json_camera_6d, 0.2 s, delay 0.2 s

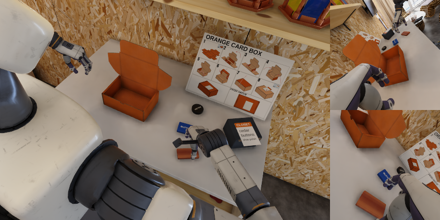R 103 142 877, -8 64 77, -8 -77 63, 81, tips 15 -1 124, 24 95 126, 7 95 125, -10 40 66, -22 39 60. L -367 -172 971, 9 65 75, -99 -1 13, 35, tips 15 -21 124, 24 -72 126, 6 -72 126, -10 -40 66, -22 -39 59. Base. Camera 823, 8 -64 -77
{"right": {"position": [0.103, 0.142, 0.877], "rotation": [-0.993, 0.009, -0.116, -0.081, -0.772, 0.630], "gripper": 0.081, "thumb": [0.015, -0.001, 0.124], "index": [0.024, 0.095, 0.126], "middle": [0.007, 0.095, 0.125], "ring": [-0.010, 0.040, 0.066], "little": [-0.022, 0.039, 0.060]}, "left": {"position": [-0.367, -0.172, 0.971], "rotation": [-0.094, 0.760, -0.643, -0.991, -0.013, 0.130], "gripper": 0.035, "thumb": [0.015, -0.021, 0.124], "index": [0.024, -0.072, 0.126], "middle": [0.006, -0.072, 0.126], "ring": [-0.010, -0.040, 0.066], "little": [-0.022, -0.039, 0.059]}, "base": [0.000, 0.000, 0.000]}

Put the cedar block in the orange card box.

{"right": {"position": [0.100, 0.149, 0.886], "rotation": [-0.994, -0.001, -0.108, -0.068, -0.772, 0.632], "gripper": 0.072, "thumb": [0.015, 0.004, 0.124], "index": [0.024, 0.091, 0.126], "middle": [0.007, 0.090, 0.125], "ring": [-0.010, 0.040, 0.067], "little": [-0.021, 0.039, 0.059]}, "left": {"position": [-0.367, -0.172, 0.971], "rotation": [-0.094, 0.760, -0.643, -0.991, -0.013, 0.130], "gripper": 0.035, "thumb": [0.016, -0.021, 0.124], "index": [0.024, -0.072, 0.126], "middle": [0.007, -0.071, 0.125], "ring": [-0.010, -0.040, 0.066], "little": [-0.021, -0.039, 0.059]}, "base": [0.000, 0.000, 0.000]}
